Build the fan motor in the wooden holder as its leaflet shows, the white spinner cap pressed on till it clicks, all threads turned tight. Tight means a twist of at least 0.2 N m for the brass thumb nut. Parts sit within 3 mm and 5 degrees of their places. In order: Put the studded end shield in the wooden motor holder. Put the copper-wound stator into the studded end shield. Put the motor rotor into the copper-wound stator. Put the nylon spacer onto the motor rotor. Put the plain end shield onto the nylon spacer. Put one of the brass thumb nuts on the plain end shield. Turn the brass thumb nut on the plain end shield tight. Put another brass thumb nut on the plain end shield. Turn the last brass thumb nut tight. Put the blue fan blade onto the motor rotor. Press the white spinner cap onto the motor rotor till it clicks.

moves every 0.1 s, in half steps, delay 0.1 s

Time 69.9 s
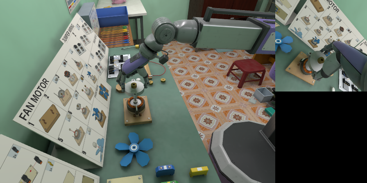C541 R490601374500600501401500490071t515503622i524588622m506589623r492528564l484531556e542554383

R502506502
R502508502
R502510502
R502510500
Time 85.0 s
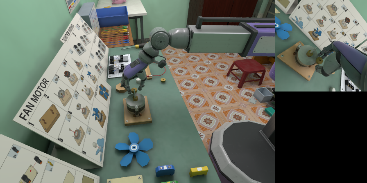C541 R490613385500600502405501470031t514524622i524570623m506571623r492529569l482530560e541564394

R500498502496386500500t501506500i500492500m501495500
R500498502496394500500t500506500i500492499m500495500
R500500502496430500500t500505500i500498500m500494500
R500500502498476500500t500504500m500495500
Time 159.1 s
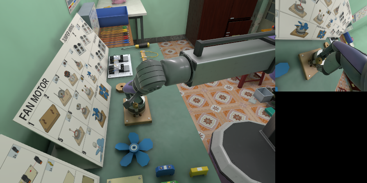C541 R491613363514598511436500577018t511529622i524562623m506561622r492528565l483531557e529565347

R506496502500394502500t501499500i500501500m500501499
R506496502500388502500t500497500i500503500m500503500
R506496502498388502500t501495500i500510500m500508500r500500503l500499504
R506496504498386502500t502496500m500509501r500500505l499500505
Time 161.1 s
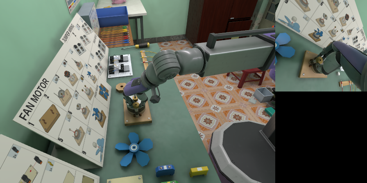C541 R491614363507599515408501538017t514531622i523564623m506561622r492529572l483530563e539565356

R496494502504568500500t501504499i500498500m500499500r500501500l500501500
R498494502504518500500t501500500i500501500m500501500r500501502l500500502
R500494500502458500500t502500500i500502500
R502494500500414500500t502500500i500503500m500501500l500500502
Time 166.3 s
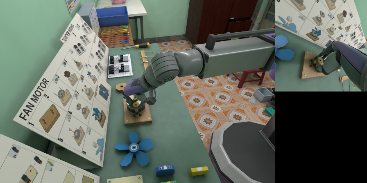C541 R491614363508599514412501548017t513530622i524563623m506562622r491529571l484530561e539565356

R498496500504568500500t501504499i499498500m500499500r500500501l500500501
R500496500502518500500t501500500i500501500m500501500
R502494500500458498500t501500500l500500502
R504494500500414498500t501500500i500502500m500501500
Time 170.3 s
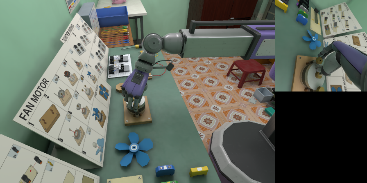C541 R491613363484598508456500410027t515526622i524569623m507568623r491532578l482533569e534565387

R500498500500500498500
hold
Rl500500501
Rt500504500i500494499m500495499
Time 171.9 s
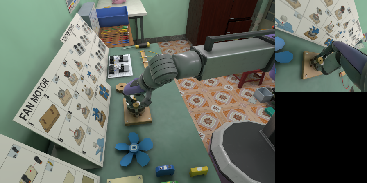C541 R491614362510599513417501556017t513530622i524563623m506563622r492530571l484530562e537565353

R498494500504544500500t501500500i500501500m500501500r500501502l500501502
R500494500502488498500t501500500
R502494498500434498500t501500500i500502500m500501500
R506494500500400500500t501500500i500502500m500501500
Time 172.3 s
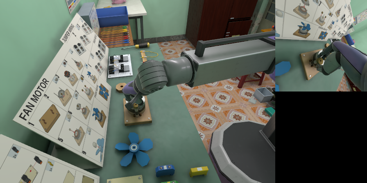C541 R491614362512598512429500570021t512528622i524564623m506564622r492530573l483531562e530565347

R508496502500386500500t501499500i500502500
R506498504498386500500t500496500i500505500m500504500
R504498504498386502500t500495500i500504500
R504496504498386502500t500497500m500503500l500500501
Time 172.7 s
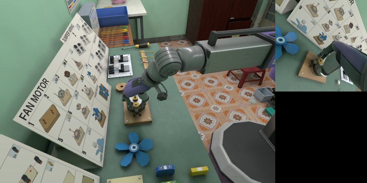C541 R491613362501598518400501499026t513526622i524567624m506567623r492530573l483531563e542565361

R506496506498388502500t501499500i500502500r500500502l499500502
R504498506496388500500t502506500i500492499m500497500r499501505l499501508
R502500506496388500500i500492499m500496500
R500500504496410500500t501506500m500496500
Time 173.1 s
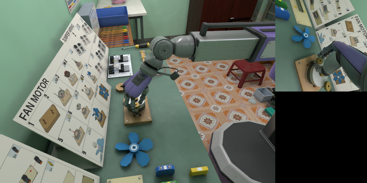C541 R492613362488598513431501428025t514527622i524566623m506568623r491531576l483531567e541565379

R502498504496452500500t500505500i499500500m500496500
R502498502498508498500t500500499m500496500
R502500500500566498500t500504499i499498500m500499500
R500500498500602500500t501510497i499494499m500498499r501499496l500500498
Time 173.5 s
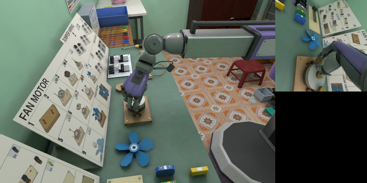C541 R491614362486599510446501416021t515529622i524565623m506563623r491532579l482532570e534565386

R500498498500614502500t502516495i499491498m500496498l501499496
R500496498500614502500m500495497l502499496
R498496498500614502500t503515495i499490498m500493498r500499496l502500496
R496496498502614502500t504515495r500499496l501500496
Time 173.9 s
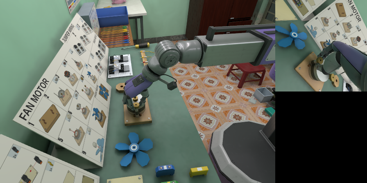C541 R492614362497599516402501479018t513531622i524564623m506563622r492531575l483531566e544566371

R496496498502616500500r500499496l501499496
R496496500502614500500r500499496l501499496
R496496500502614500500t505516495i498492498r500499496l500499496
R498494500504590500500t503508498i499496499m500497499r500500499l500500499
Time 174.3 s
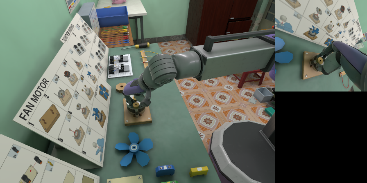C541 R491614362510599513417501556017t513530622i524562623m506562623r492529571l484530561e537565353

Rt501500500i500501500m500501500r500501502l500500502
R500494498502486500500t501500500
R502494498500432498500t501500500i500501500m500501500
R506496500500400498500t501500499i500501500l500501501
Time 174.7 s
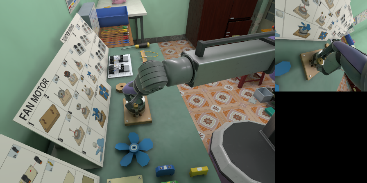C541 R491614362512599512428500570021t512528622i524564623m506565623r492530572l484530562e530565347

R506496502500390500500t500499499i500501500m500500499
R506496504498386502500t500495499i500505500m500504499l500501501
R506498504498386502500t501494500i500506500m500506499r500500502l499500503
R506498506498388502500t502496500m500505500r499501503
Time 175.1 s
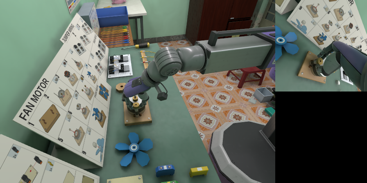C541 R491613362501598518400501499026t513526621i524566623m506567622r492530573l484531562e542565361

R504498506498388500500t502500501
R504498506496388500500t501505501i500494500m500496501r499501504l499502507
R502500506496386500500t501506500i500495500m500492500
R502500506496408500500t500506500i500494500m500495500r500500502
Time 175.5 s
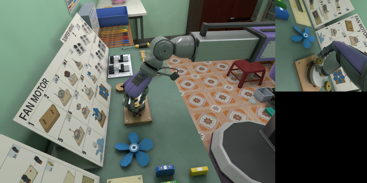C541 R492613362488598513430501428027t515526622i524567623m506569623r491531577l482531568e541565379

R500498504496450500500t500506500i500495500m500495500
R502498502498508498500i500498500m500497500
R502498500500566498500t500505498i499496499m500498499r500500498l501500500
R502498498500602498500t501510496i498494499m500496498r500499496l501499497
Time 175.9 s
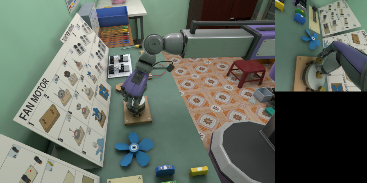C541 R491614362486598510446500416020t515529623i524565623m506563623r491532579l482532570e534565386

R500498498500614500500t503514494i498490498m499494497l502499496
R500498498500614502500r500499496
R498496498502614502500t504514495i499489497m499492497r500499496l502500496
R498496498502614502500i499491498m500493498r500499496l501499496
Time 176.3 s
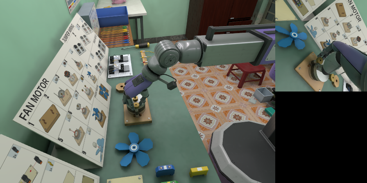C541 R491614362497599516402501479017t513531621i524563623m506562622r491531575l483531566e543565372

R496496498502616502500r500499496l501499496
R496496500502614500500t505515495m500494498r500499496l501499496
R496496500502614500500i498491498r500499496l501500496
R498496500504588500500t503508498i499496499m500497499r500500499l500500499
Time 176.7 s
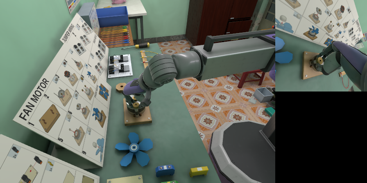C541 R491614362510599513417501556017t513530622i524563623m506562622r491529571l484530561e537565353

R498496498504544500500t500501500i501500500m501500500r500501502l500500502
R500496498502488498500t501500500i500501500m500501500
R502494498500434498500t501500500i500501500
R506494500500400498500t501499500i500502500m500500499
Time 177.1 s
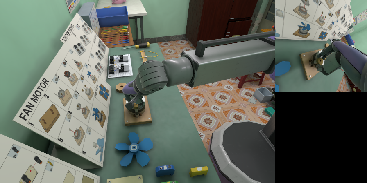C541 R491614362512598512428500570020t512529622i524564623m506564623r491530572l483530562e530565347

R506496502500388500500i500502500m500500499
R506498502498388502500t500495499i500505500m500504499l500500501
R506498504498388502500t501495500i500505500m500506500r500500502l500500503
R506496504498388500500t502496500m500506500r500501503
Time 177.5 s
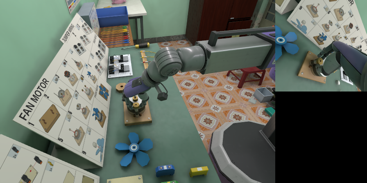C541 R491613362501598518400501499026t513526622i524567623m506566622r491530573l483530562e542565361

R504496506498386500500t502500501m500503501r500501503l499502505
R502498506496388500500t501503500i499499500m500499500r500501503l499502505
R502500508496388500500
R502500506496410500500
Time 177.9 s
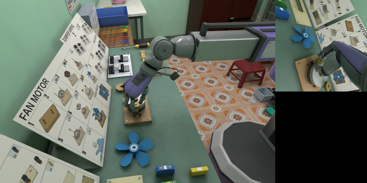C541 R492613362488598513430501428029t515525622i524569623m506570623r491531577l482532568e541565379

R500498504496452500500l500501502
R502498502
hold
hold
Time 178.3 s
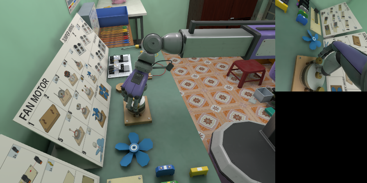C541 R491613362484598508456500410027t515526622i523568623m506569623r491531578l482533569e533565387

Rt500501500i500497500m500499500l500500501
R502500500500506500500t500504500i500494499m500496500
R500500500500544498500i500493499
R500500498500586498500t500504500m500496500
R502498498500608500500t500499500i500501500m500496500
